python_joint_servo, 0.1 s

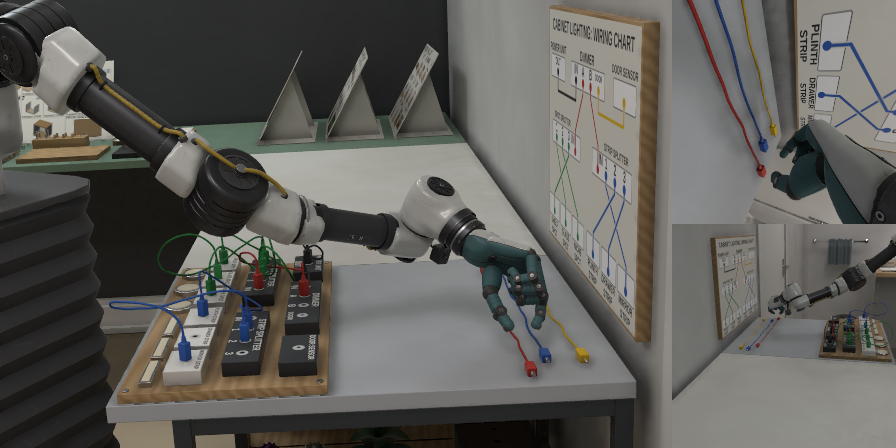R joints 16 46 45 -15 -64 32, 274 -788 876, -62 -41 -67, 55 -84 0, 12, tips 15 28 124, 16 66 125, 6 43 74, -10 40 66, -21 39 60. Torso joints 397. Base. Camera -940 -1238 1363, 82 51 -25, 51 -86 -6
arm.servo_j([0.276, 0.806, 0.788, -0.267, -1.115, 0.567])
arm.gripper.move(0.012)
arm.move_thumb(0.015, 0.028, 0.124)
arm.move_index(0.016, 0.066, 0.125)
arm.move_middle(0.006, 0.043, 0.074)
arm.move_ring(-0.010, 0.040, 0.066)
arm.move_little(-0.021, 0.039, 0.060)
torso.move(0.397)
base.move(0.000, 0.000, 0.000)

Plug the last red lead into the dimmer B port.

arm.servo_j([0.283, 0.806, 0.760, -0.271, -1.100, 0.573])
arm.move_index(0.015, 0.066, 0.125)
arm.move_middle(0.006, 0.044, 0.073)
